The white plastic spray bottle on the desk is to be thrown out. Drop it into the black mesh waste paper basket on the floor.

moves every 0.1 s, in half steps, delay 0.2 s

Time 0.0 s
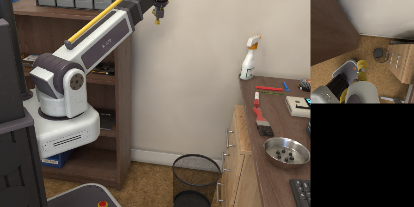C528 R507593613494594534599501516040e496557579

hold
R510500503500496498500
R527502505499492496500
R554502509497484494500
R578502514497478490500
R599502520495472489500
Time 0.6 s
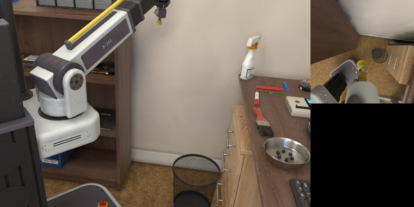C528 R511593614494594533598499520040e498557580

R605504521494468487500
R607504521494466487500
R607504519494466487500
R609502518495466489500
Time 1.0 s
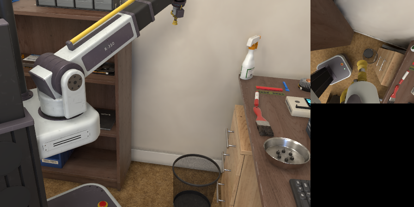C528 R531594618495596529592493540040e515556586

R607504521493466489500
R607504521493464489500
R607504521493464489500
R609504520495464489500
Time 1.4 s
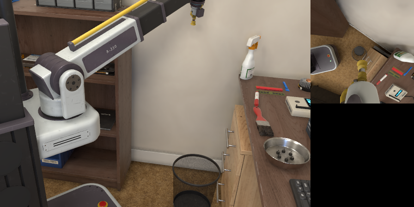C528 R553594622497597523578488561040e535555593

R607502521495466489500
R607502521493466491500
R607504521493464491500
R607504521493464491500
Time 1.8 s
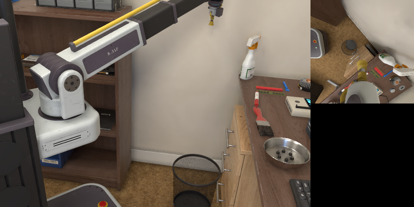C528 R576595626499598518560486579040e555555601

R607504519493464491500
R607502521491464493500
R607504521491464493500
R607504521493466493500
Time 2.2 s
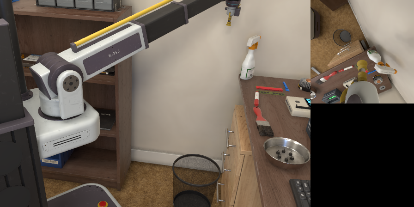C528 R598596630501599513536488592040e576554608

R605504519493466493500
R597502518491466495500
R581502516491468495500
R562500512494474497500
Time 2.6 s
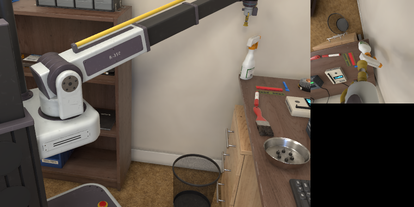C528 R620597634503600508512492599040e596554615

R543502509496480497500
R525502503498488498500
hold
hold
